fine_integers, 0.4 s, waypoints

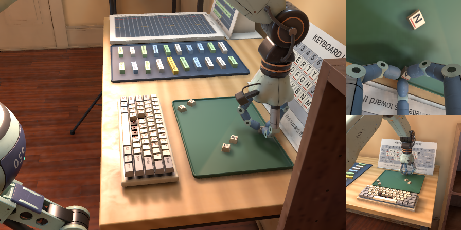R 598 -9 13, 0 0 -100, 1 100 0, 14, tips 0 -14 131, 14 7 132, -14 7 132. Base. Camera 325 -637 480, 8 83 -55, 100 -9 1
59823,-871,1257,100,31402,4,1407,0,-1379,13109,1406,697,13203,-1407,680,13242,0,0,0

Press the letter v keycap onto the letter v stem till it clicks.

59712,-836,2504,306,31404,2,0,0,-1351,13087,1072,669,13049,-1072,633,13086,1,-13,0
